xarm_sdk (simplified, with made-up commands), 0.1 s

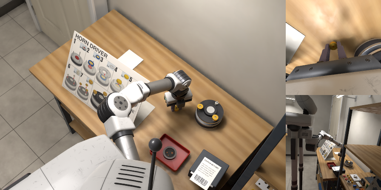R 671 366 832, -1 1 -100, 92 -38 -1, 24. Base. Camera 97 -155 2195, 31 42 -85, 79 -62 -1
arm.set_servo_cartesian([671.2, 365.8, 832.5, -179.5, -0.4, 67.5])
arm.set_gripper_position(182)
base.move(0.0, 0.0, 0.0)

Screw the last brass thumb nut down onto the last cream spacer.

arm.set_servo_cartesian([684.5, 355.2, 877.3, -179.7, -0.2, 76.1])
arm.set_gripper_position(159)
base.move(-0.1, 0.1, 0.0)
